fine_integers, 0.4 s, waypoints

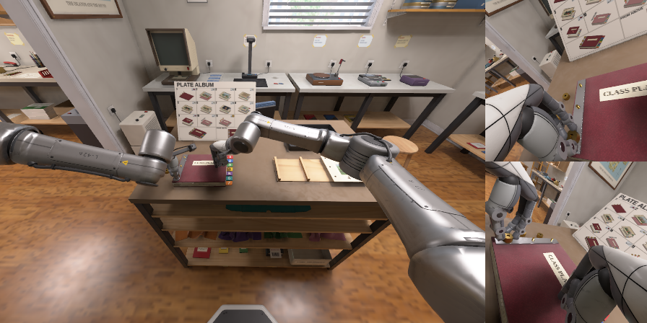R 637 111 43, 1 18 -98, 77 63 12, 0, tips 22 48 87, 19 52 134, 7 47 80, -11 44 72. L 580 269 53, -1 -1 -100, -83 -55 1, 9, tips 16 -33 134, 27 -61 136, 6 -56 135, -11 -47 60. Base. Head 0 42. Camera 137 2 516, 74 0 -67, 0 -100 0
63663,11097,4295,-12960,-27699,-2583,0,2249,4774,8684,1855,5169,13447,683,4696,8046,-1068,4359,7158,57995,26923,5338,27580,-14808,-5,889,1572,-3324,13400,2748,-6076,13627,626,-5590,13459,-1062,-4650,6036,0,0,0,7,7318

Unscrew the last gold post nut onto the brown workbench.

63673,10999,3466,-12966,-27675,-2444,0,2206,4751,8736,1742,5635,13573,629,4685,7980,-1074,4347,7161,58167,26514,5212,31134,-4402,-73,0,1567,-3700,13306,2683,-5884,13552,646,-5460,13448,-1061,-4658,6038,-2,-2,1,35,7329
